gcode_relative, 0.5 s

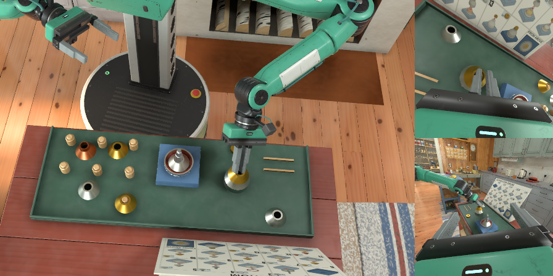R 408 39 317, 35 93 -7, 91 -32 25, 110. L 539 447 104, 67 6 -74, 39 -88 27, 10. Base. Camera 1094 404 1233, -48 -5 -88, -22 97 7

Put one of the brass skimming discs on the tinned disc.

T2 G91 G1 X0.4 Y3.7 Z0.7 A10.7 B9.4 C-0.1 S53.6
